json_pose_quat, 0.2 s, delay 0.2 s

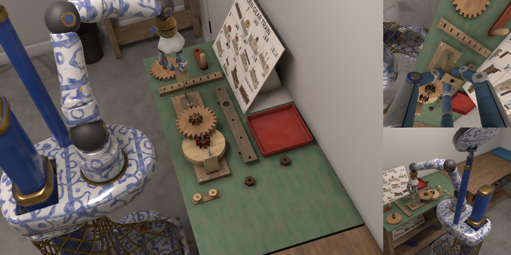R 385 266 1036, 2 1 -100, 100 0 2, 18, tips 0 -16 146, 16 9 146, -15 9 146. Base. Camera 268 -951 2092, 7 66 -75, 96 -25 -13
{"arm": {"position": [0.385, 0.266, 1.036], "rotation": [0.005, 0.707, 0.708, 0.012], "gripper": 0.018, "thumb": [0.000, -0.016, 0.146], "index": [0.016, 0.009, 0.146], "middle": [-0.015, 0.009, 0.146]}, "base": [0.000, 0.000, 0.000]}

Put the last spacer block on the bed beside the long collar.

{"arm": {"position": [0.385, 0.265, 0.998], "rotation": [0.004, 0.706, 0.708, 0.008], "gripper": 0.003, "thumb": [0.000, -0.012, 0.145], "index": [0.004, 0.006, 0.141], "middle": [-0.003, 0.005, 0.140]}}
